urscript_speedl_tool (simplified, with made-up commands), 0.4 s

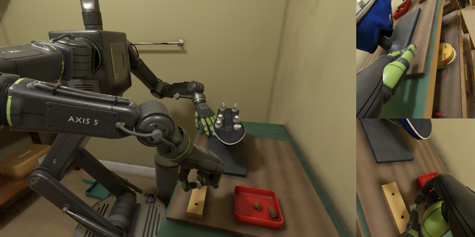R 45 329 363, 0 100 -1, 92 0 40, 4, tips 18 32 106, 18 60 108, 6 44 66, -9 40 59, -21 40 54. L 105 403 805, 5 99 -15, -26 15 95, 29, tips 56 -104 74, 26 -141 101, 5 -154 102, -18 -145 97, -40 -123 85. Base. Camera 400, -1 38 93, 100 2 0

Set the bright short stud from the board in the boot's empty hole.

right: speedl(in_tool([0.064, 0.125, -0.209, -0.01, 0.01, -1.82]), a=5)
right: rq_move(255)
right: set_thumb([0.000, 0.000, 0.000])
right: set_index([0.000, 0.000, 0.000])
right: set_middle([0.000, 0.003, -0.001])
right: set_ring([-0.002, 0.003, -0.002])
right: set_little([-0.001, 0.002, -0.002])
left: speedl(in_tool([0.000, 0.000, 0.000, 0.00, 0.00, 0.00]), a=5)
left: rq_move(220)
left: set_thumb([0.000, 0.000, 0.000])
left: set_index([0.000, 0.000, 0.000])
left: set_middle([0.000, 0.000, 0.000])
left: set_ring([0.000, 0.000, 0.000])
left: set_little([0.000, 0.000, 0.000])
set_base([0.000, 0.000, 0.000])
